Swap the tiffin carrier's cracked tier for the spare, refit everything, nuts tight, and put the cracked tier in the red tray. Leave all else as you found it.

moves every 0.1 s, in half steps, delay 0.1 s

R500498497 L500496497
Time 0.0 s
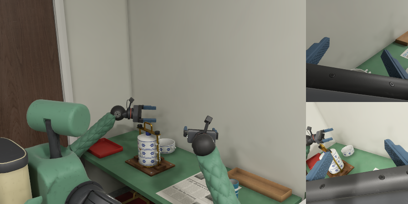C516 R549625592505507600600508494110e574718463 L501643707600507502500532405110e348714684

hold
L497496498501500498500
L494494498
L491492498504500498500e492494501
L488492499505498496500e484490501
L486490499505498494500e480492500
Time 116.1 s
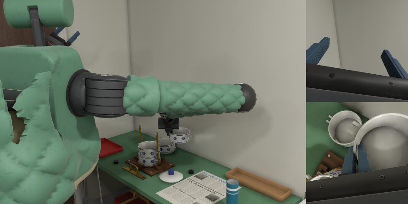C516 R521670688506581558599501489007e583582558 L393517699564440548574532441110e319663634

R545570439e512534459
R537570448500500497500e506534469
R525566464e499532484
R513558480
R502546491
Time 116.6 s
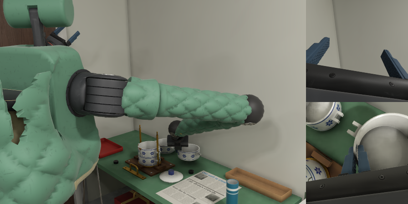C516 R531689675506581558599500489007e587590546 L393517699564440548574532441110e319663633

R497530498
R498514499
R500502497
hold
hold
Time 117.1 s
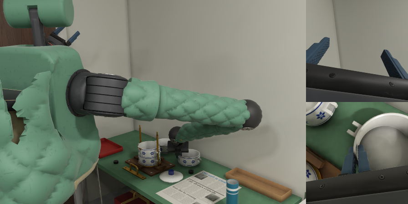C516 R531696675507581558599500489007e586595546 L393517699564440547574532441110e319663633

hold
R500500497500500500522
hold
hold
hold
R500494497
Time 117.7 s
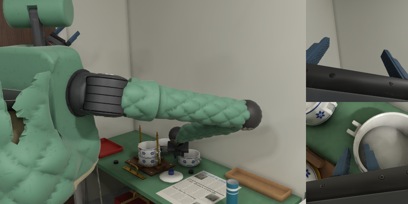C516 R531696675507581558599500489029e586595546 L393517699564440548574532441110e319663633

R497478490
R498458483e508476496
R498436476e514462488
R495420474500498500500e516458482
R491412475500496500500e514456485
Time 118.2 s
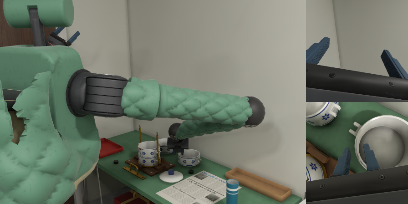C516 R531688672507581558599500489029e588590543 L393517699564440548574532441110e319663633

R485402483500494500500e513450490
R483400489500494500500e510452493
R476402495502492501500e506452502
R462402494502490501500
R443414489500490500500
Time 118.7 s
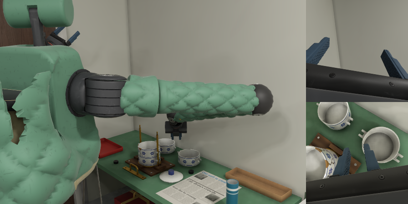C516 R527663668503581559600500494029e592576537 L393517699564440548574532441110e319663633

R420438486500490500500e492482530
R407466484500490500500e486494545
R397484484500490500500e481506554
R395496482502492501500e476520557
R398502482503492500500e475520559
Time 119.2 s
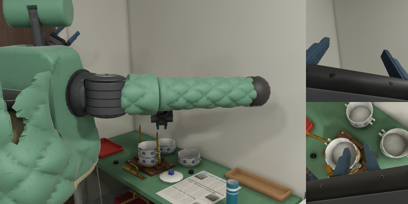C516 R505649665498581559600500504029e591572544 L393517699564440548574532441110e319663633

R401512482503492500500e470528562
R412532483502490501500e471536554
R428550485502492501500
R453548489500494500500
R472538491500496500500
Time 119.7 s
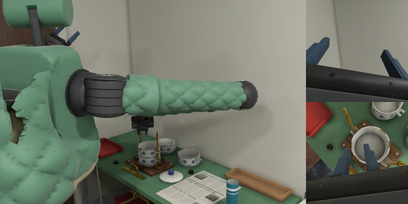C516 R480656661493580560599500511029e584580557 L392517699564440548574532441110e319663633

R491518495
R498506496
hold
hold
R500516507
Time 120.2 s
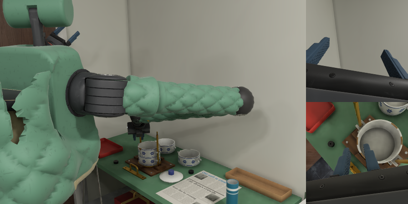C516 R477661660492580560599500513029e582585559 L392517699564440548574532441110e319663633

R499536514e487518517
R498548519e484524521
R499554522e481530521
R497550518
R499538514
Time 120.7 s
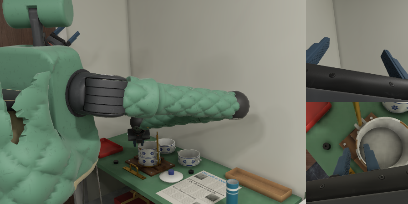C516 R476673665492580560599500513029e579590563 L392518699564440548574532441110e319663633

R500530507
R499520504
R500512503
hold
hold
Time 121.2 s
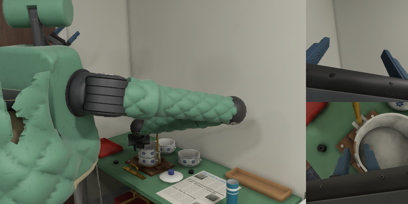C516 R476680668492580560599500513029e577596564 L392517699564440548574532441110e319663633

hold
hold
R500498497500500500471
hold
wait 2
R501492496
